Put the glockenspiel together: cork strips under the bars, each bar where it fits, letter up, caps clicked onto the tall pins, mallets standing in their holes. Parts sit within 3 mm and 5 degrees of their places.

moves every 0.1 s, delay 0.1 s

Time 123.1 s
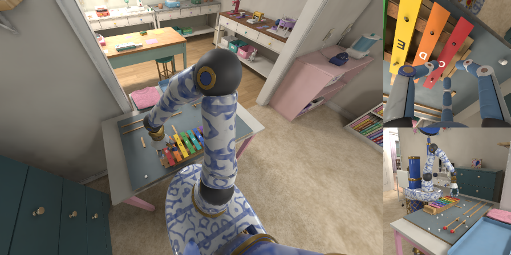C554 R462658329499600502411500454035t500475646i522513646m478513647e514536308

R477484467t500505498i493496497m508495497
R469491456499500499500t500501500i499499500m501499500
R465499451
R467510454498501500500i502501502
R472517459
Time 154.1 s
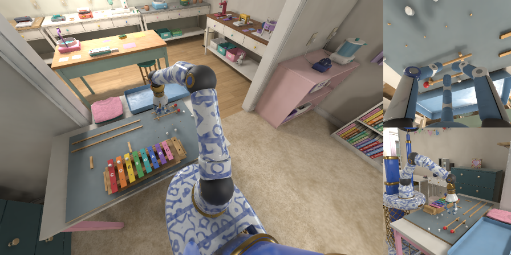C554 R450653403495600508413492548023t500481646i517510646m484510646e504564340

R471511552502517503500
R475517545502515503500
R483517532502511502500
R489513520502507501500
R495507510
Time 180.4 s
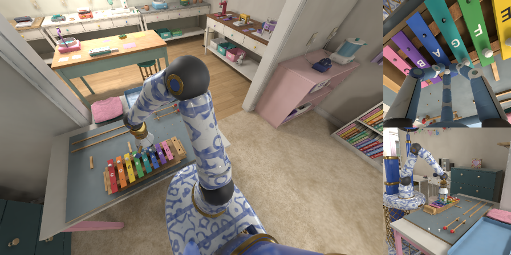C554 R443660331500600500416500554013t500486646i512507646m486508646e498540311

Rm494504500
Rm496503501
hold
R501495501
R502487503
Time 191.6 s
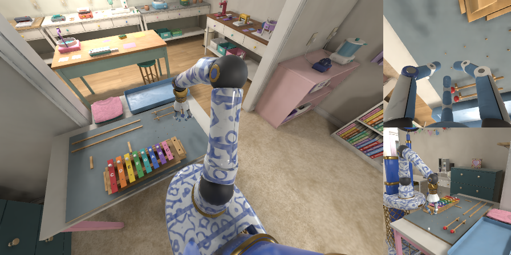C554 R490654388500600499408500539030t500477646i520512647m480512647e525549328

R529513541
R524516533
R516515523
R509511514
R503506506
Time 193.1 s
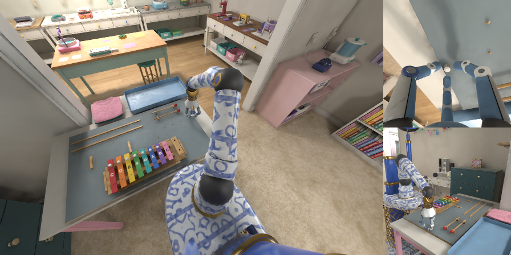C554 R501670403500600500408500539030t500477646i520512647m480512647e530563341

Re500501501
R500500500
hold
Rt500502500i498499500m502499500
Rt500504500i496497500m504498500
Rt500504500i496497500
Rt500504500i496497500m504497500
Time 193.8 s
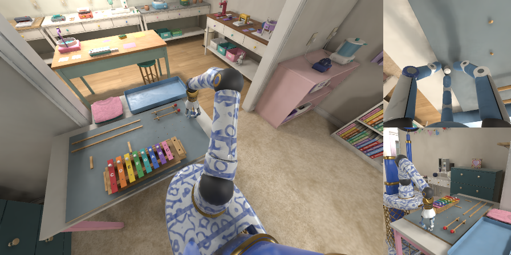C554 R501670403500600501408500539025t500480646i518510647m482510647e530563341

Rt500504500i495498500m504497500
Rt500504500i495498500m504497500
Rt500504500i495498500m505498500
Rt500504500i495497500m505498500
Rt500504500i495497500m505498500
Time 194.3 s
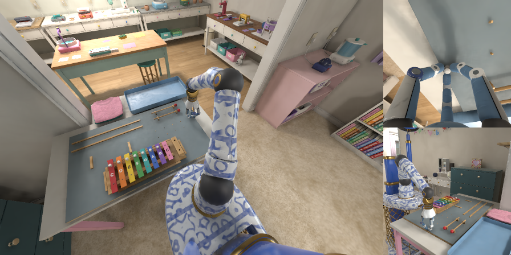C554 R501670403500600501408500539013t500485646i512507647m487507647e530563341

Rt500502499i496497498m504498498
Rt500507496i489493493m511494493
Rt500513493i482490488m517490488
R500499500t500515492i481490487m518489487
R500493500m517490488
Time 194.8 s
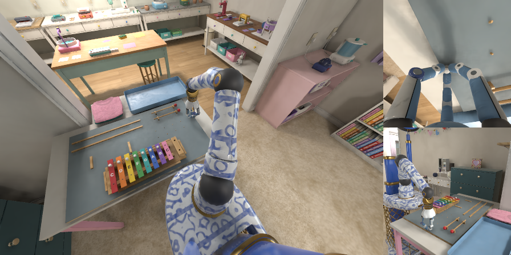C554 R501670403500600501408500539008t500487646i510505647m490506646e530563341

R500485499m517490489
R499477498
R497473495
R490472484
R482474470
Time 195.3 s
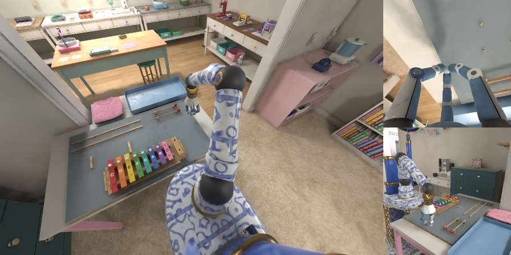C554 R500660402500600501408500539008t500487646i510505646m490506646e529556335

R474482459
R469491452
R467497449
R467499448
R468500448
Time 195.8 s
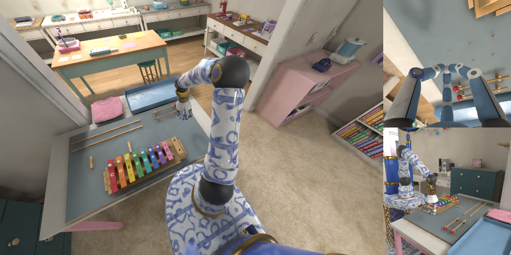C554 R486654379500600502408500539008t500487646i510505646m490506646e522543322

R468500449i483490488m516490489
R467500448
R469501450498500500500
R471502454
R474503460
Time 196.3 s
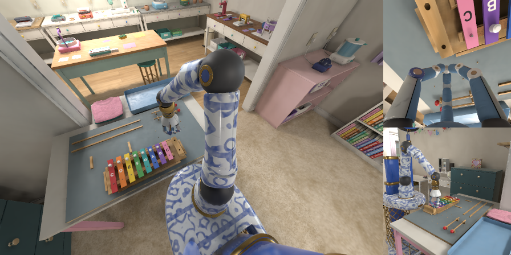C554 R471654355501600501408500539008t500487646i510505646m490506646e515538312

R481503470
R488502481
R495501491
R498500497t500515492m515489490
hold
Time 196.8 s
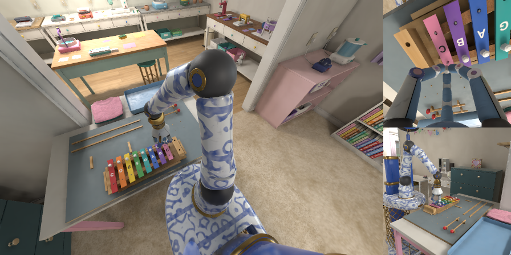C554 R462655341500600500408500539008t500487646i510505646m490506646e510536308

hold
R499504499498499498500
R499508498497500495500
R499510499498500496500
R500510499
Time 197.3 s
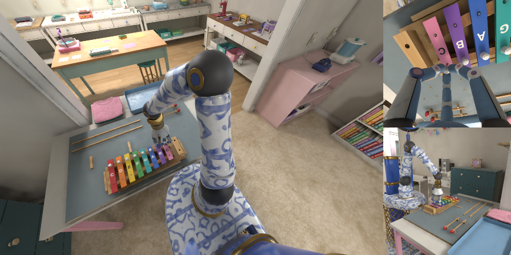C554 R462658340504600497408505539008t500487646i509505646m489505646e508538312

R500509499e499505509
R500509500
R500506500
hold
Ri484490490m516490490
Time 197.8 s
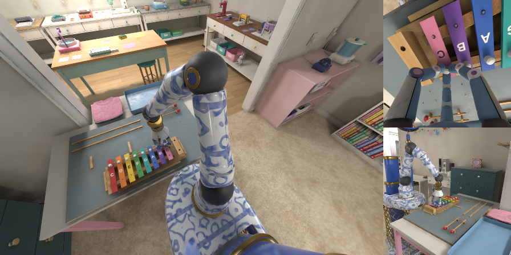C554 R461661340505600497408506539008t500487646i509505646m489505646e508540315

hold
hold
R500500500
R500497500
R500497500
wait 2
R500499500t500508496i492495495m508495495
R500500500t500501500i499500500m501500500
Rt500499500i501500500m499500500
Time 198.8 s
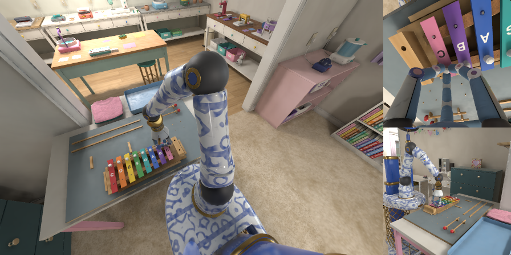C554 R461660340505600497408506539010t500486647i511506647m488506647e508539314

Rt500498500i501501500m499501500
Rt500498499i502501499m498501499
Rt500498499i502501499m498501499
Rt500492500i508505500m493505500
Rt500493501
Rt500496501
Rt500499500
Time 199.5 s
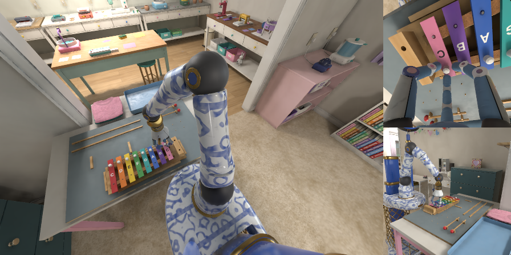C554 R461660340505600497408506539028t500477647i519511646m481511646e508539314

R500496500
R500488500
R500481500
R500480500
R500484501
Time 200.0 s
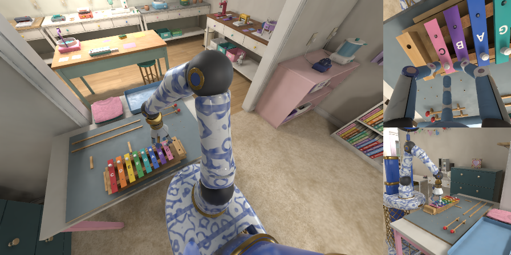C554 R461654340505600497408505539029t500477646i520511646m480511646e510537310

R500492500
hold
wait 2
Rt500498501i502501501m498501501
Rt500485504i513508504m487508504
Rt500464505i531518505m469518505
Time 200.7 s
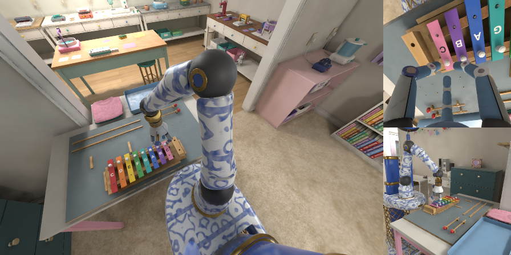C554 R461652340505600497408505539032t500476647i520512647m479512647e510536308

Rt500453502i544525501m456525501
Rt500455496i540523496m461523496
Rt500474494
Rt500488496
Rm496502498
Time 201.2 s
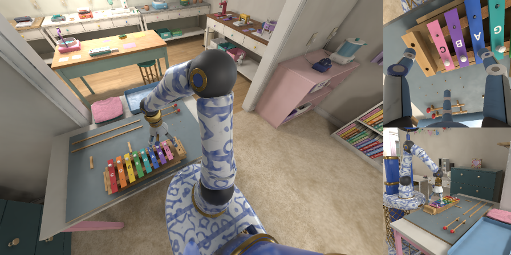C554 R461652340505600497408506539142t500420647i569540648m432540648e510536308

hold
hold
R500500503500497500500t500511500i496497500m504497500
R500500507500494500500t500513500i491495500m509495500
R501501509500491501500t500511500i490494500m510494500
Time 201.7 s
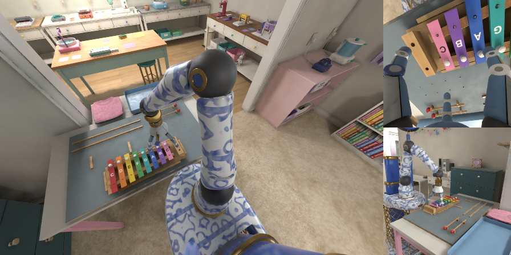C554 R461652340505600497407506537142t500420647i570540647m430540647e510536309

R501501511501489502500t500507500i491495500m510494500
R500501514501486502500t500506500i491495500m510494500
R500501517501482502500i491495500m510494500
R500501519502480502500t500505500i491495500m510494500
R500501520502478502500t500506500i491495500m510494500
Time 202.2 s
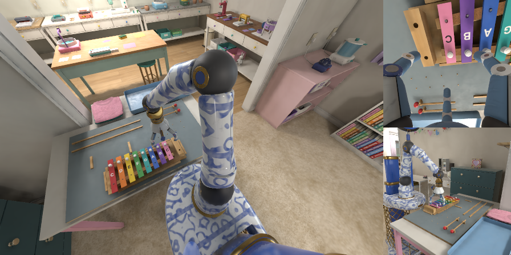C554 R462652348502600499401502511108t500436647i554531647m448530647e513539314

R500501521502477501500t500507500i490495500m510494500
R501501523503477502500t500508499i490495499m510494499
R501500522503477502500t500508500i490494499m510494495
R500500522503476501500t500508500i490494494m511494491
R500500523503476501500t500508500i490494491m511494487
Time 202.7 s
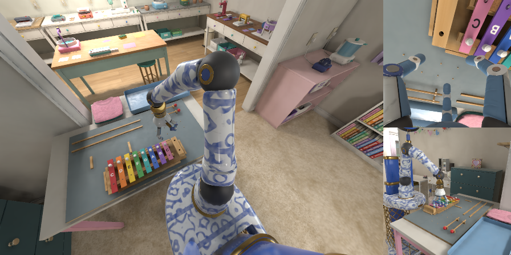C554 R462653360499600503405500470078t500447647i540523646m463521644e516543321

R500500523504476501500t500509499i489493487m510495490
R501500523504476501500t500511493i490494491m509495494e512510513
R500500522504476501500t500512490i491494495m509495499
R500500523504476501500t500512488i491495499m505497500
R500500522504476500500t500511492i495497500m504497500
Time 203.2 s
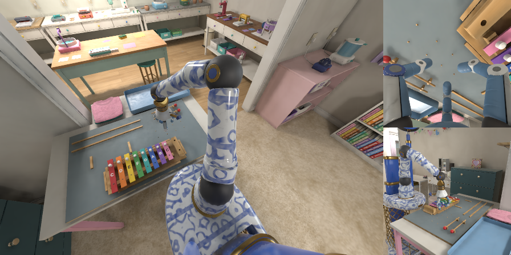C554 R462653372495600508427502431044t500463639i524514633m478513633e522548328

R501500523504477500500t500509496i496498500m503498500
R501500523505477500500t500507499
R500500522505477500500t500505500
R500501522505476499500t500505500
R500501523505476499500
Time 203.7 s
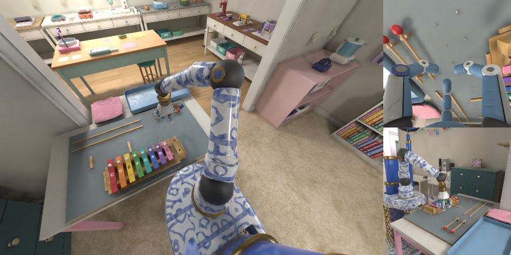C554 R462653384491599512463508408029t500476633i519511633m482510633e526554334

R501502523505477499500
R500503523506477499500
R500504523506476499500
R500505522506477499500
R501506520506479498500
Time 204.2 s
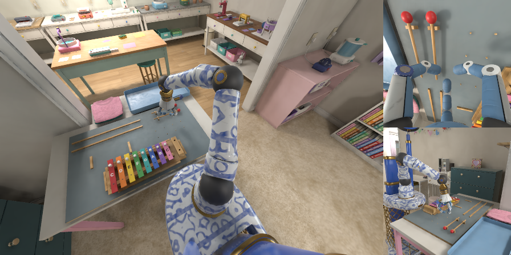C554 R462655396487598516505517402027t500478633i519511633m482510633e529562340

R500508519505481498500
R500509517505482498500e505517511
R500508515504485499500
R501506511504489499500
R500505508503491499500
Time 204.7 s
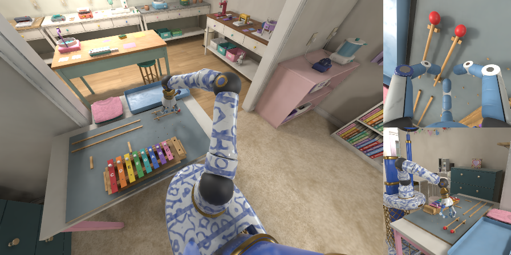C554 R462659405485597519537524410027t500478633i519511633m482510633e531570345

R500505507502493500500
R500503504501496500500
R501501501501499500500
hold
hold
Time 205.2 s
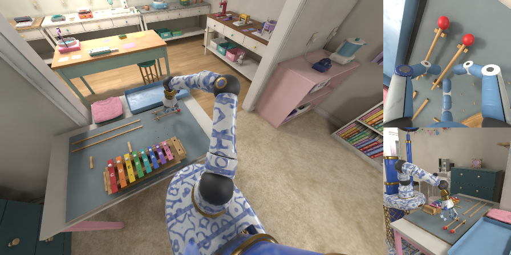C554 R462661407484597521544526414027t500478633i519511633m482510633e531572346

R500505500
R500511500
R500519499500501500500
R501523499
R500520499
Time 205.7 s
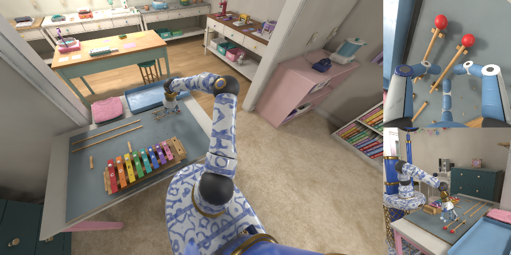C554 R462665407484597521544526414027t500478633i519511633m482510633e531574347

R501514500
R500507500
hold
hold
hold
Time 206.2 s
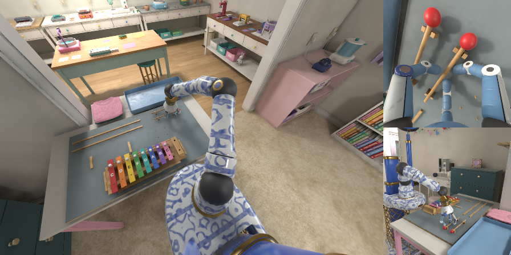C554 R462672407484596521543526414027t500478633i519511633m482510633e530576349

Rt500505500i495497500m505497500
hold
Rm505497500
Rt500504499i495497499m505497499
Rt500504500i495497500m505497500
Rt500504500i495497500m505498500
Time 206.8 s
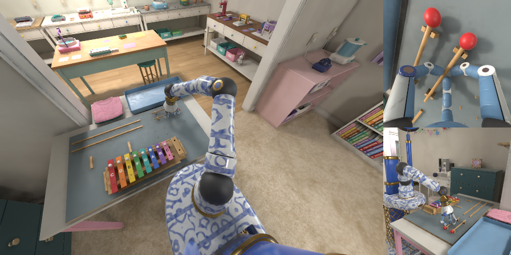C554 R462672407484596521543526414012t500485633i512507633m489506633e530576349

Rt500504500i496497500m505498500
Rt500499499i495497499m505497499
R500500500500500499500i495497499m505496499
Ri495497499
Rt500503499i498498498m501498498
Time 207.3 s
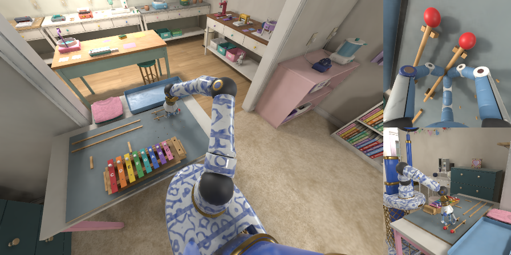C554 R462671407485597521544526414005t500485633i507505633m494505634e530576349

Rt500505498i496497496m504497496
hold
Ri496497496m505496496
R500496501
R500487501
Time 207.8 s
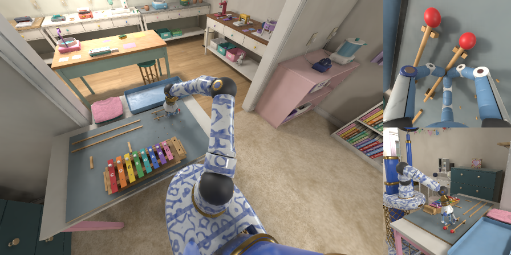C554 R462671407485597521544526414004t500487632i507505633m493505633e529576349

R500477499
R501469497501500499500
R503464492502501495500
R503460486503501491500e493472483
R505457476504502485500
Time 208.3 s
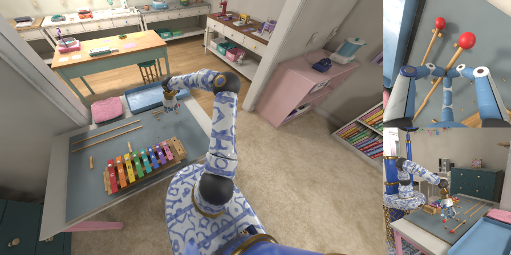C554 R464655404491597524544526414004t500487632i507505633m494505633e529565342

R509458465506503479500
R511459457508503474500
R512460452509504470500
R513464449509505469500
R514471447510505467500e464485476
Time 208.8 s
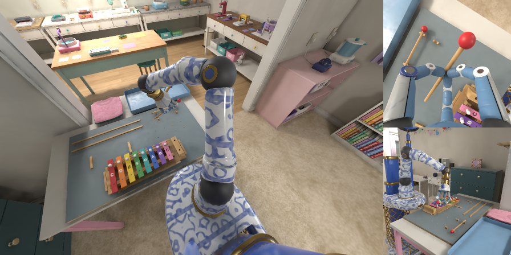C554 R470634382534586537548517414004t500487632i507505633m494505633e514546324

R515478446510504466500e464495486
R515485447510505466500
R515491447511505466500
R515497446512505466500e450514495
R515500449511504468500e445516489
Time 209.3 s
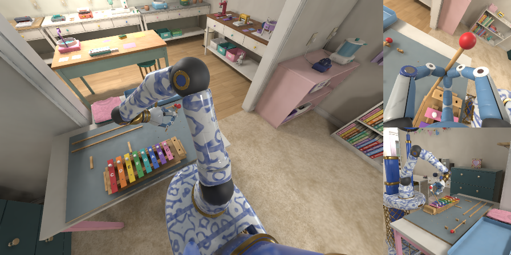C554 R479625357574550546549507413004t500487632i507505633m494505633e499545319

R514503452510504470500e444517484
R512503461509504475500e452518484
R508502473506503482500e464515485
R505501485503502490500e479509490
R502501493501501496500
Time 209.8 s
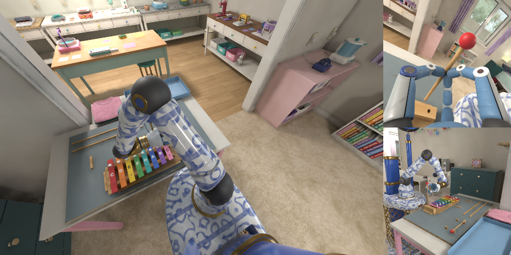C554 R485625338588507546546500411004t500487632i507505633m494505633e475552312

hold
hold
hold
R500505493e493502493
R500510486501501501500e487503487
R499513484e485504485
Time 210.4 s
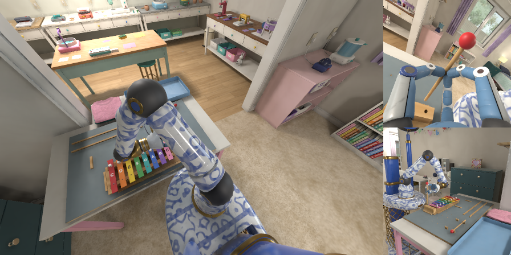C554 R485627335589505546546500411004t500486632i507505633m494505633e470554308

R500513488501500501500e486504487
R500508494e492503492
R500503498
hold
hold
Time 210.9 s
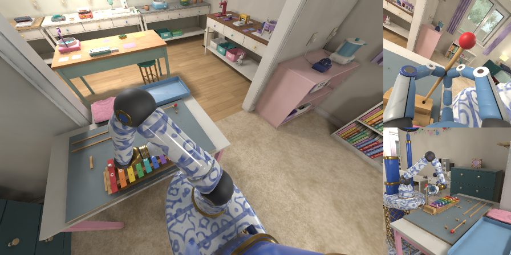C554 R485631331589506546546502411004t500486632i507505633m494505633e466555304

R499503500499500501500
R499506500e495502496
R499508500m504496496e493503493
R500509500i497497498m503497497e492504494
R500511500501500500500t500503499
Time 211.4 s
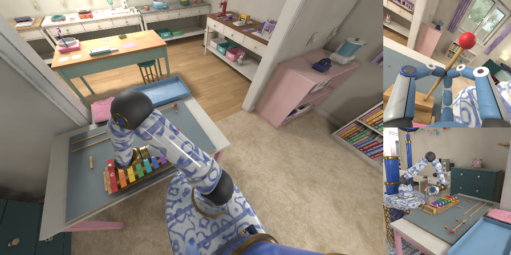C554 R485634331589507546546502411004t500486632i507505633m494505633e464557303

R500514499502500500500i498498498m502497497
R500517499502500500500t500502499
R501517500502500500500
R500514500m502497498
R500510500
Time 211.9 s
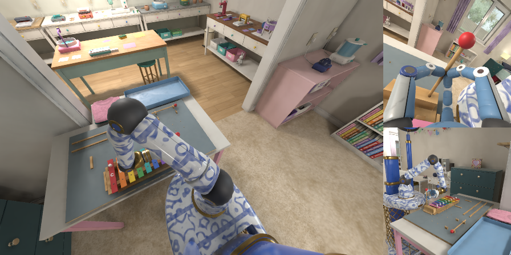C554 R485642330589505546546504411004t500486632i507505633m494505633e458564304

R500505500499500501500
R500502501497500501500
hold
hold
hold
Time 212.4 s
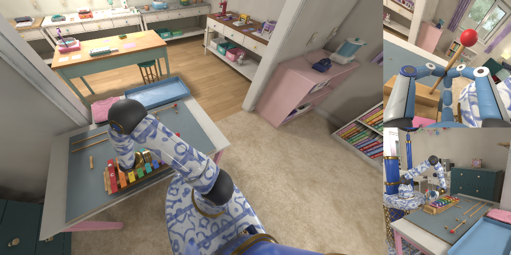C554 R484644331589506546545503411004t500486632i507505633m494505633e458564305

Rt500501499i500499498m500498498
Rt500497500i505502500m494502500
Rt500492500i511505500m488505500
Rt500490501i513506501m486506500
Rt500493500
Ri505503500
hold
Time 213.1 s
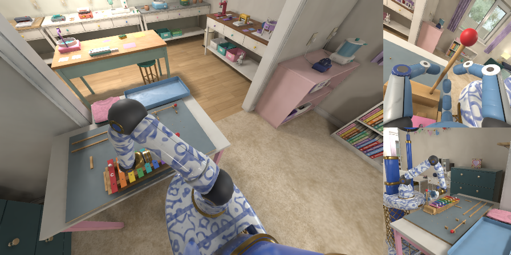C554 R484644331589506546546502411030t500477632i520511633m480511632e458564305

hold
hold
hold
hold
hold
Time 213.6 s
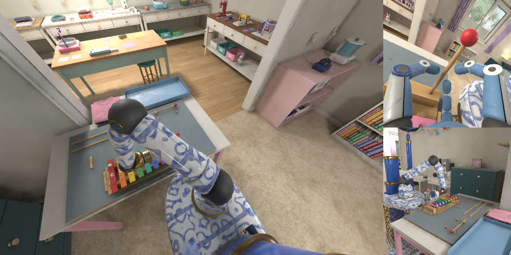C554 R484644331589506546546502411032t500476632i521512632m479512633e458564305

hold
R493498497t500501500i499500500m501500500
R486497496500500501500t500504499i496498498m505498498
R479498506497499506500t500503500i498499500m502499500
R476500522494498513500t500503499i497498498m503498498
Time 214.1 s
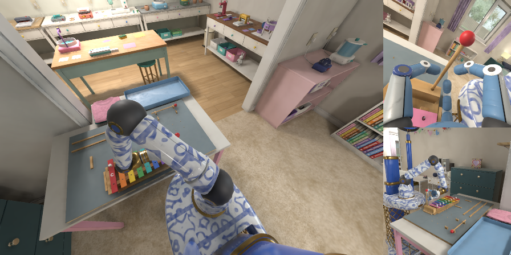C554 R481643330589508546546503411027t500478632i519511632m481511632e458564304

R479503540492498520500t500505497i493496496m507496496
R484505552491497525500t500499500i499499500m501499500
R487505559490496527500t500502500i497498499m504498499
R488504560490495527500t500497502i504502503m496502503
R488504560490495528500
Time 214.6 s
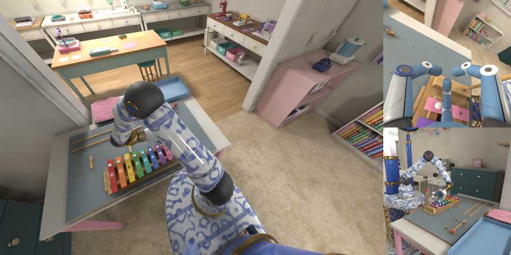C554 R470647357573552544548507412019t500481631i515509630m485508631e474553312

R489504560490495528500t500498501
R489504561491495528500
R489505561491495528500
R489505561491496529500
R489506560491496528500
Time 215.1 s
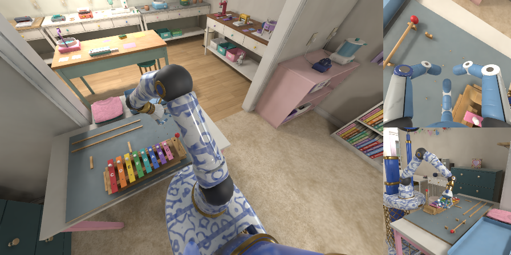C554 R463650385541584536548514414026t500479632i518510632m482510632e489550320

R489508561492495528500
R490511559492495528500
R492515553493496526500
R494518546495497522500
R495516533497498516500
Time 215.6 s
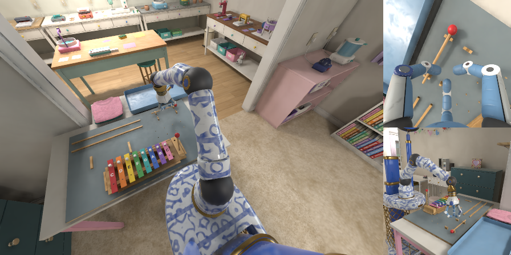C554 R456657416493597523545523414026t500479632i518510632m482510632e507565342

R497512519498498510500
R498507509499499506500
hold
hold
hold
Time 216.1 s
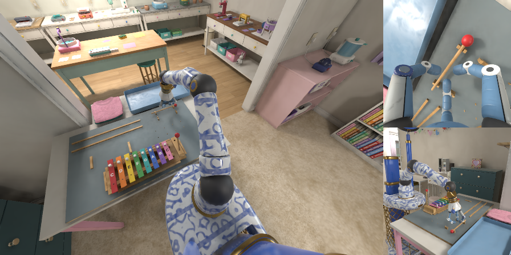C554 R455660421484597520544525414026t500479632i518510632m482510632e510572346

R500506500
R500512499
R500519498501501500500
R500523498
R500520499
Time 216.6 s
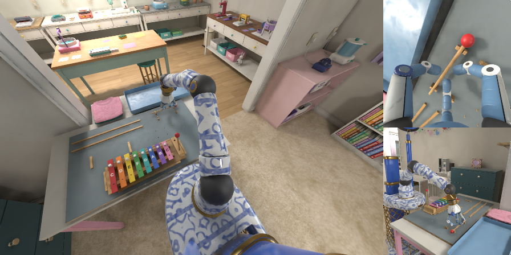C554 R455667420484596521543526414026t500479632i518510632m482510632e510574347

R500514500
R500507500
hold
hold
hold
R500499500500500499500t500505500i496498500m504498500
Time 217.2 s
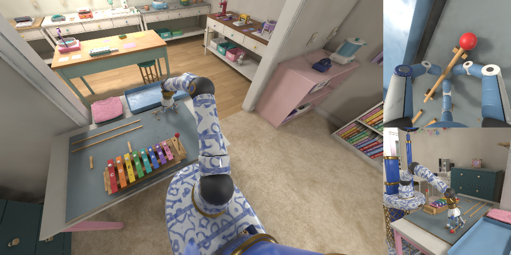C554 R455671420484596521543526414026t500479632i518510632m482510632e509576348

hold
Rt500505500i496498500m504498500
Rt500504500i496498500m504498500
Rt500504500i496498500m504498500
Ri496498500m504498500
